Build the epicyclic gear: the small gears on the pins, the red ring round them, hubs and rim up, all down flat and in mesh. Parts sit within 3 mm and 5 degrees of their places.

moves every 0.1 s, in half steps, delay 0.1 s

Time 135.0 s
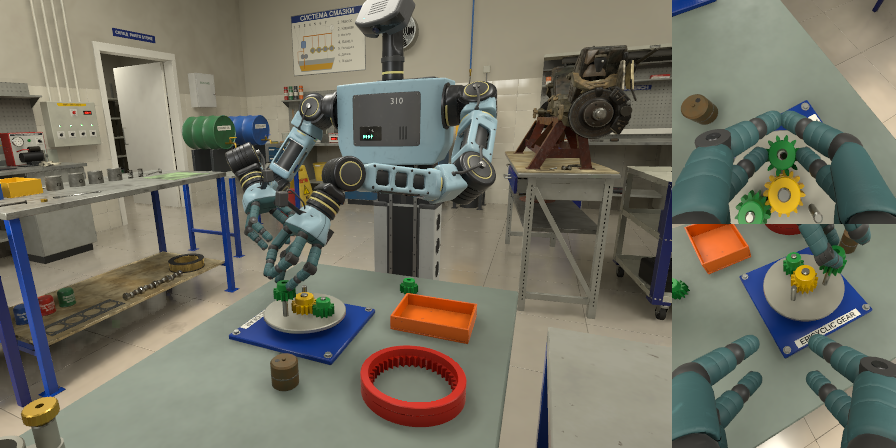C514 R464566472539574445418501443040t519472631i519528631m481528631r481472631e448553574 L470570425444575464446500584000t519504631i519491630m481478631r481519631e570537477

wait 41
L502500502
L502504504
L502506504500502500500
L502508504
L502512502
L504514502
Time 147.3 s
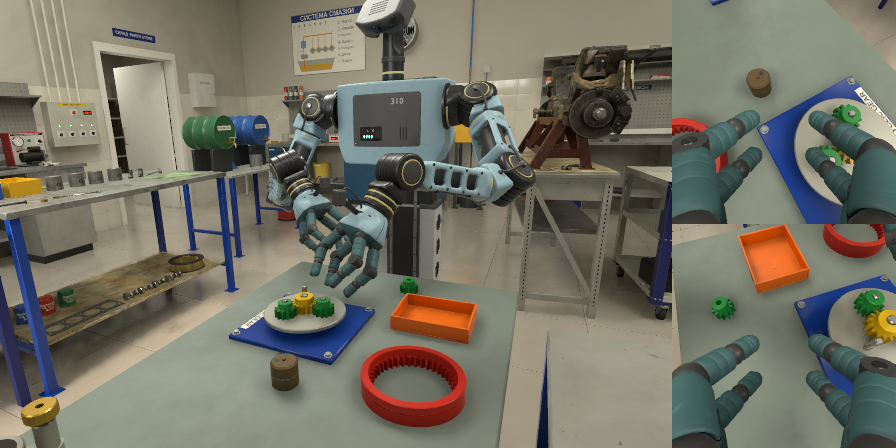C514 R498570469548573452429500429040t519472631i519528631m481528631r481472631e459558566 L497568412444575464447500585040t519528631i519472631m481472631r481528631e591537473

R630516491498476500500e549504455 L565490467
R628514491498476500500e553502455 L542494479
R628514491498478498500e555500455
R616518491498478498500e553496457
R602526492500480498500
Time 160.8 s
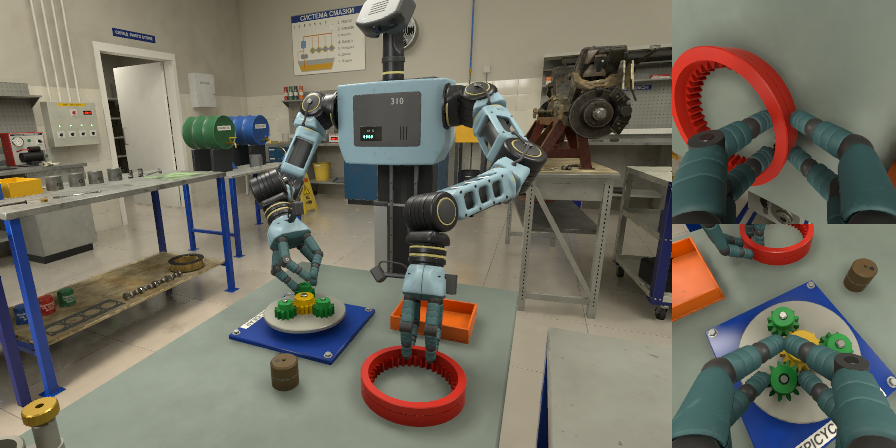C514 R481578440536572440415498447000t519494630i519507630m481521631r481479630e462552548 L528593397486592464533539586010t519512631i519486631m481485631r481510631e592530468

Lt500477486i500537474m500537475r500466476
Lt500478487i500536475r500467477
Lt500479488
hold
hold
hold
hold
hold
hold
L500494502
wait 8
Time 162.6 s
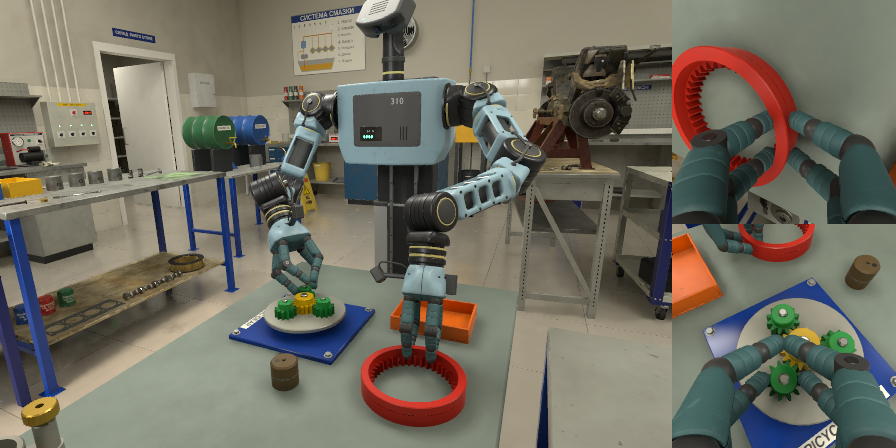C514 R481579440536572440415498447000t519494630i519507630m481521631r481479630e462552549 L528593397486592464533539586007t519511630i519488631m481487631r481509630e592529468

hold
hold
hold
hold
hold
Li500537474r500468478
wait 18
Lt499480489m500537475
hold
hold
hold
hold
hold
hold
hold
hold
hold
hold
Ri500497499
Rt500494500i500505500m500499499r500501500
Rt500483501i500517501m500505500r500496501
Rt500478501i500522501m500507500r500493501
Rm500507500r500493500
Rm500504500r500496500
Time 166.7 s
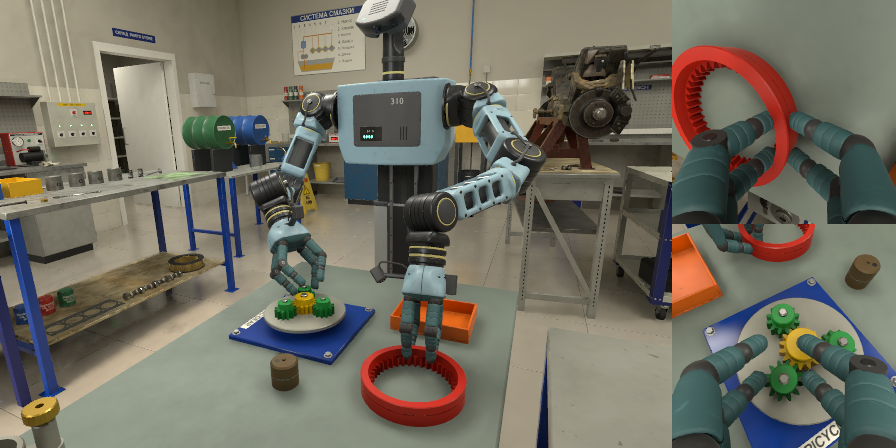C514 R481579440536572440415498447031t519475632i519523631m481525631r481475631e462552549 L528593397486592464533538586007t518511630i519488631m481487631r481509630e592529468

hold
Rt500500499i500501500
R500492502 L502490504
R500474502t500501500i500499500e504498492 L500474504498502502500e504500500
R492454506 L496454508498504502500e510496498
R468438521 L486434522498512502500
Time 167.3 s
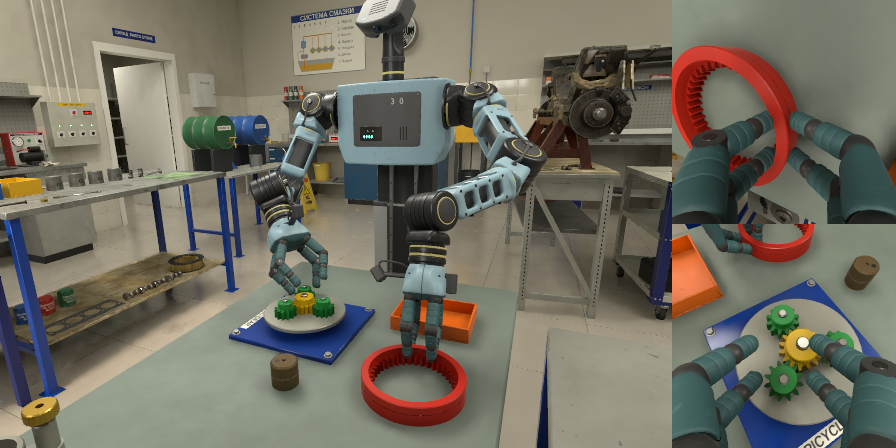C514 R481578440536572440415498447041t519471631i519529631m481528631r481472631e462552549 L528592397486592464533538586007t518511630i519488631m481487631r481509630e593529468

R441430535 L473418541498520500500
R415428550 L455414563498528500500
R401430556e449484527 L442418581498534500500
R399436556e451484525 L434428591498538500500t500480489i500537473m500537474r500468479
R409444550e456482521 L430438598500540500500
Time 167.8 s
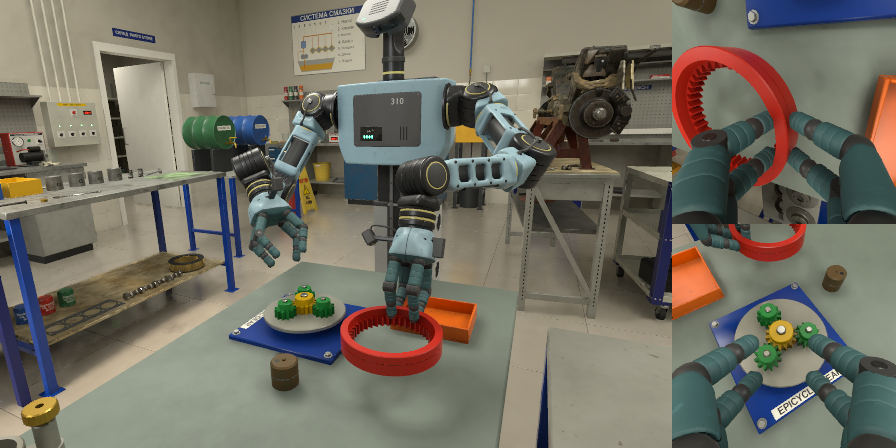C514 R469565446536572440415498447040t519472631i519528631m481528631r481472631e454550552 L521577405481592466545539581007t518511630i519488631m481487631r481509630e596527466

R429456540e464484515 L430450602500542502500
R449468529e476486511 L426464606500542502500
R472480517 L424480610498540502500
L426494608498536502500
R496496504 L432510597498532502500
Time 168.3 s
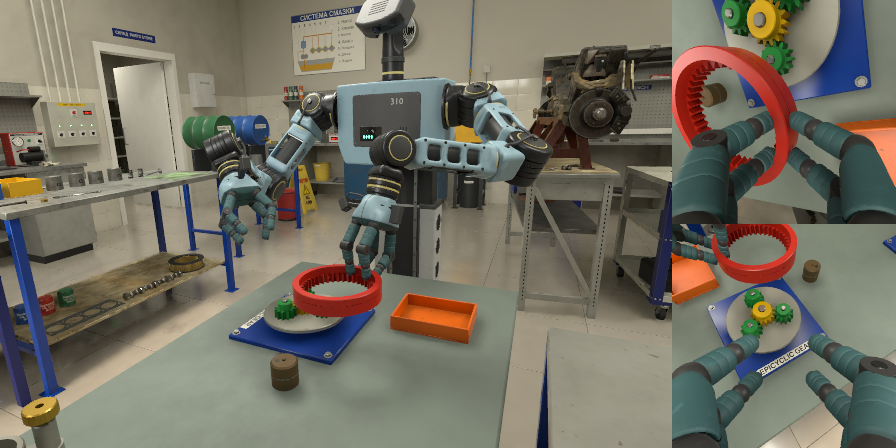C514 R455556453536572440415498447040t519472631i519528631m481528631r481472631e448547556 L506568426472592473566538565007t519511630i519488631m481487631r481509630e593526466

L444520579500526502500
L463528555500520502500
L481528532500514502500
L494518514
R504498502
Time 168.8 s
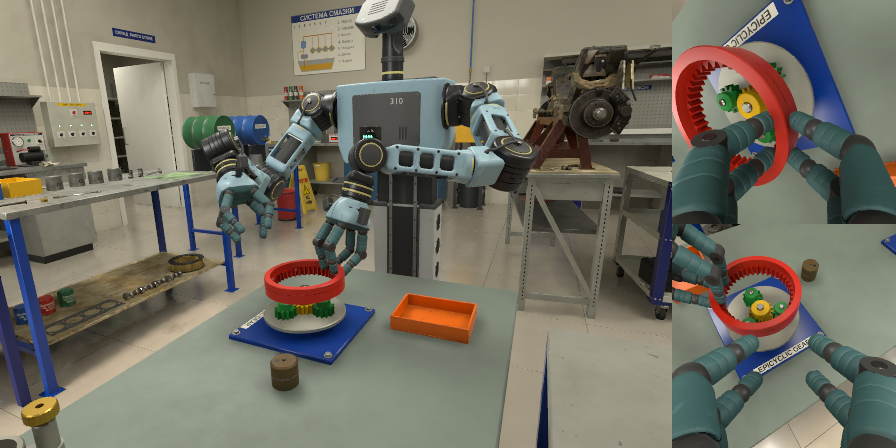C514 R454556454536572440415498447040t519472631i519528631m481528631r481472631e447547556 L495573441468592478577538552007t519511630i519488631m481487631r481509630e588529467

L502500504
hold
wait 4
R504498502 L502498500
hold
hold
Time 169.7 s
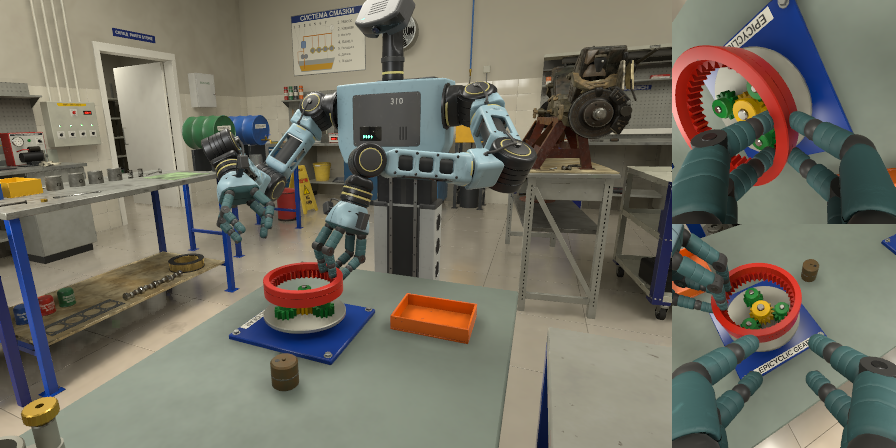C514 R454556454536572440415498447040t519472631i519528631m481528631r481472631e447547556 L495574441468592479577538551007t519511630i519488631m481487631r481509630e588529468

hold
L502500502496500504500
L504504502494500506500
L504510502e504514506
L504514502
L502516500
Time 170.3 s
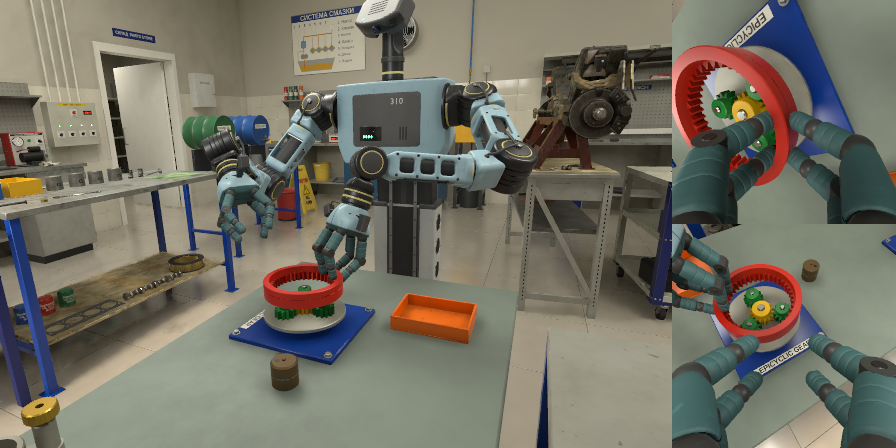C514 R454556453536572440415498447040t519472631i519528631m481528631r481472631e448547556 L495576441466591478577541550007t519511630i519488631m481487631r481509630e589530468

L502518502
L502514502
L502512502
L502510502
L502512502
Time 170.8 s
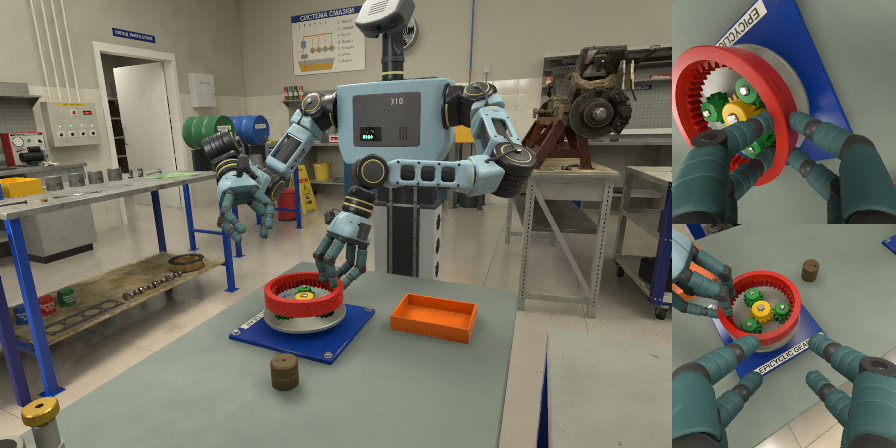C514 R454556453536572440415498447040t519472631i519528631m481528631r481472631e448547556 L495580441466591477576541550007t519511630i519488631m481487631r481509630e589532469

L502514502
L502514502
L502514502t500481490i500537472r500469480
L502512504
hold
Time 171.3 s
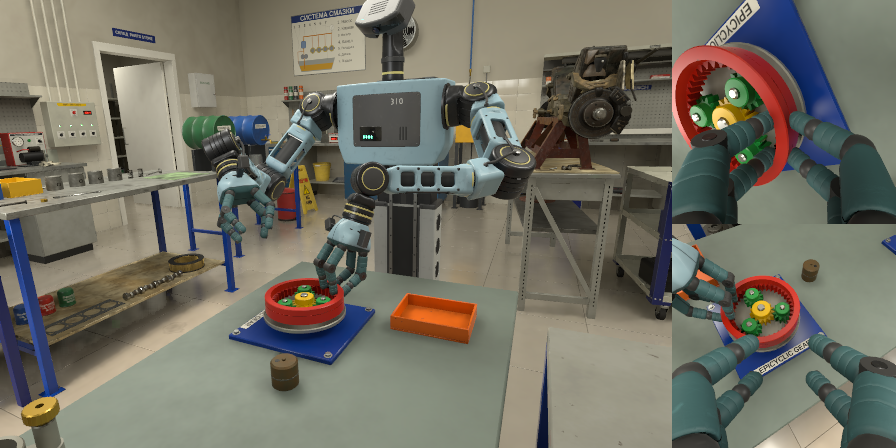C514 R454556453536572440415498447040t519472631i519528631m481528631r481472631e448547556 L495583441466591477576541550007t519511630i519488631m481487631r481509630e589533470

hold
hold
L500500500500500500500t500485493i500530481m500530482r500475486
Lt500495498i500511495m500511495r500491496
Lt500501500i500499500m500499500r500501500
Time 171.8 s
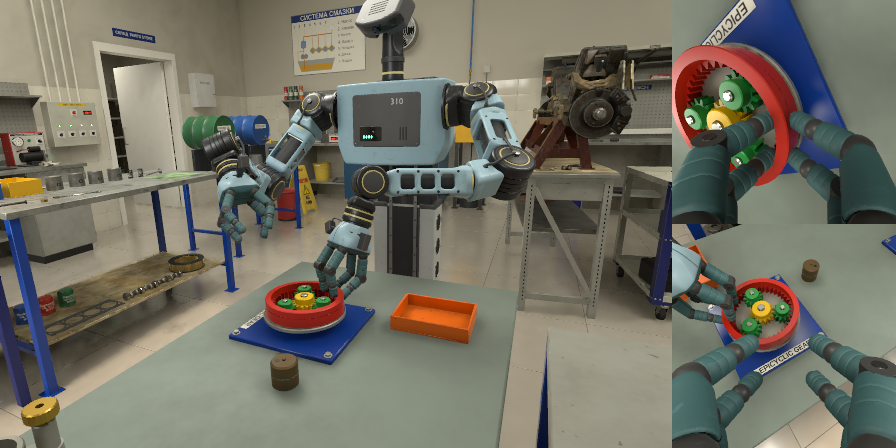C514 R454556454536572440415498447040t519472631i519528631m481528631r481472631e448547556 L495584441466591477576541550007t519511630i519488631m481487631r481510630e589533470

L502500502t500503500i500497500m500497500r500503500
Lt500505500i500496500m500496500r500505500
Lt500507500i500494499m500495499r500509500
Lt500505501i500494500
L502498502i500497500m500498500r500505501
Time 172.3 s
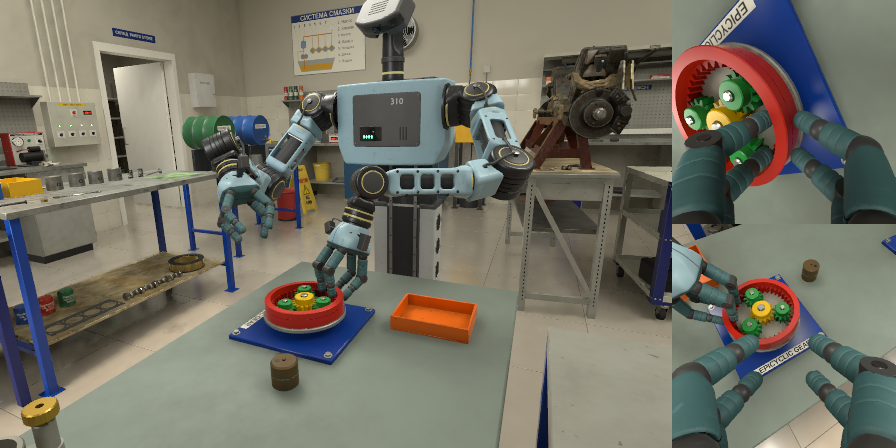C514 R454556453536572440415498447040t519472631i519528631m481528631r481472631e448547556 L495585441466591478577541550018t519517630i519483631m481482631r481515630e588533470

L502494502
L502476502
L506456504
L532440513
L565434523
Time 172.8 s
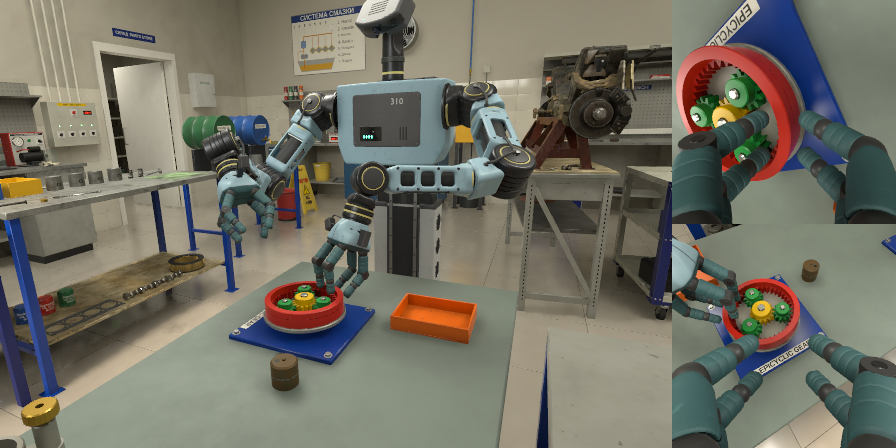C514 R454556454536572440415498447040t519472631i519528631m481528631r481472631e448547556 L495582441466591477576541550024t519520631i519480631m481480631r481520631e589532469

L591432528
L599436530t500507500i500494500m500494500r500506500
L585448526t500519500i500482500m500482500r500518500e576482502
L564462521t500522500i500478500m500478500r500522500e556488505
L538478513
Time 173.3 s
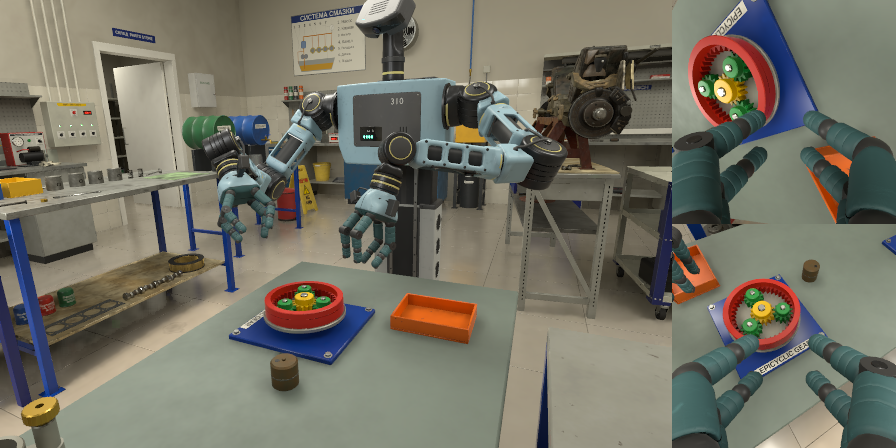C514 R455556454536572440415498447040t519472631i519528631m481528631r481472631e448547556 L510568446465591477576542550037t519527631i519474631m481474631r481526632e605528468

hold
hold
hold
hold
hold
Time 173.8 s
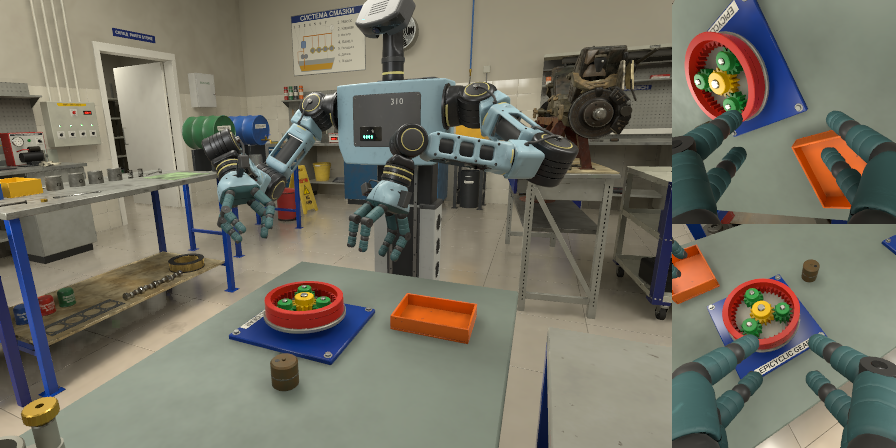C514 R454556453536572440415498447040t519472631i519528631m481528631r481472631e447547556 L515566447466591477576541550069t519543631i519457631m481457631r481543631e609527469

hold
hold
hold
hold
hold
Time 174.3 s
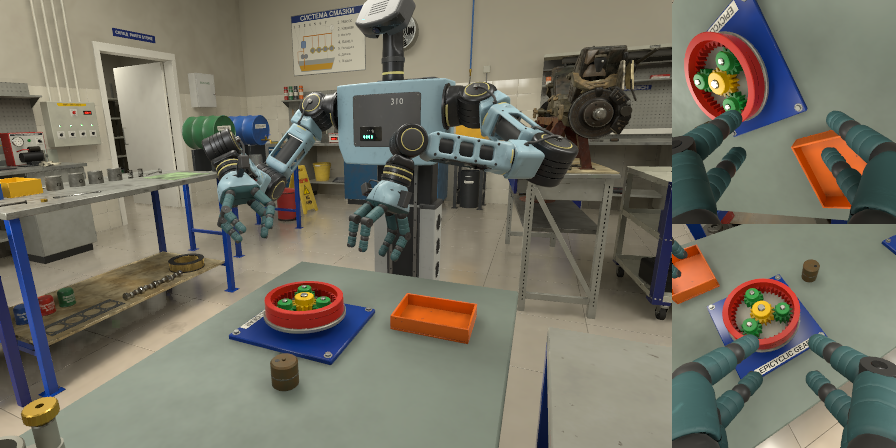C514 R454556454536572440415498447040t519472631i519528631m481528631r481472631e448547556 L515566448466591477576541550070t519543631i519457631m481457631r481543631e609527469

done
